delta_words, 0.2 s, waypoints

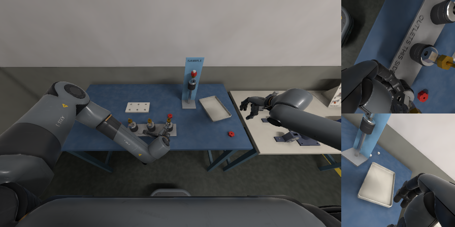R 400 474 376, -1 100 0, 0 0 100, 43, tips 16 17 123, 26 77 124, 6 76 124, -13 40 67. L -27 601 359, 31 20 93, 25 -96 12, 20, tips 17 -29 124, 25 -66 125, 6 -65 125, -14 -43 56. Base. Head 0 52. Camera 697, 0 79 62, 100 0 0

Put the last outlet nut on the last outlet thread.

R right 0 open 1t500499500i500500500r500500499 L right 1 down 1 away 2 tipaway 0 close 15t501490497i499509498m500503499r500500500 B500500500
